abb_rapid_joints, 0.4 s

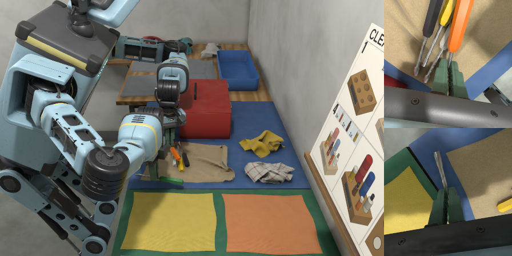R joints 99 54 -88 136 -109 89 98, 347 -206 38, 1 -1 -100, 27 96 0, 5. L joints 110 11 -94 107 -99 87 28, 386 -22 52, -2 0 -100, -93 -36 2, 5. Torso joints 384. Base. Camera 473 -1208 769, 0 87 -48, 100 0 0
T_ROB_R: MoveAbsJ [98.7,54.4,-87.6,136.4,-108.5,89.1,97.9], vmax, fine, tool0;
T_ROB_R: g_MoveTo 4.6;
T_ROB_L: MoveAbsJ [109.8,10.9,-94.4,107.0,-99.0,86.9,27.6], vmax, fine, tool0;
T_ROB_L: g_MoveTo 4.6;
Set_torso [384.1];
Set_base [0.0,0.0,0.0];

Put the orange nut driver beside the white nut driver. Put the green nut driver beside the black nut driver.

T_ROB_R: MoveAbsJ [99.3,54.9,-87.4,136.8,-107.8,89.2,94.8], vmax, fine, tool0;
T_ROB_R: g_MoveTo 0.0;
T_ROB_L: MoveAbsJ [109.3,10.3,-93.0,106.0,-99.0,88.3,44.3], vmax, fine, tool0;
T_ROB_L: g_MoveTo 0.0;
Set_base [0.1,0.1,0.0];
